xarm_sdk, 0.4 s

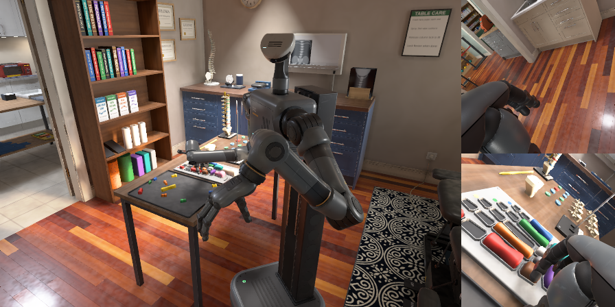R 284 -513 67, -1 -3 -100, -68 -74 3, 19, tips 17 21 124, 25 69 125, 6 43 74, -13 40 66. L 422 455 399, 0 0 -100, -100 0 0, 96, tips 17 13 122, 29 -106 123, 6 -107 125, -18 -107 121. Base. Camera 586 1006 833, -28 -87 -39, -95 31 -1
right.set_servo_cartesian([283.8, -512.7, 67.2, 178.1, -0.7, -42.6])
right.set_gripper_position(167)
right.move_thumb(16.7, 20.8, 123.8)
right.move_index(25.5, 68.8, 125.2)
right.move_middle(5.6, 43.5, 74.4)
right.move_ring(-13.1, 39.9, 66.5)
left.set_servo_cartesian([421.9, 454.5, 399.1, -180.0, 0.0, -89.8])
left.set_gripper_position(850)
left.move_thumb(16.9, 12.7, 122.0)
left.move_index(29.1, -106.0, 123.5)
left.move_middle(5.6, -106.9, 124.6)
left.move_ring(-18.0, -107.0, 121.0)
base.move(0.0, 0.0, 0.0)

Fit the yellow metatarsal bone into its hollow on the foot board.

right.set_servo_cartesian([392.1, -480.0, 67.5, 177.7, -1.3, -22.9])
right.set_gripper_position(94)
right.move_thumb(17.7, 28.2, 122.0)
right.move_index(25.2, 60.8, 123.0)
right.move_middle(5.6, 44.0, 73.2)
right.move_ring(-13.1, 40.5, 65.2)
left.set_servo_cartesian([421.8, 454.7, 398.7, -180.0, 0.0, -89.8])
base.move(-0.3, 0.0, 0.0)
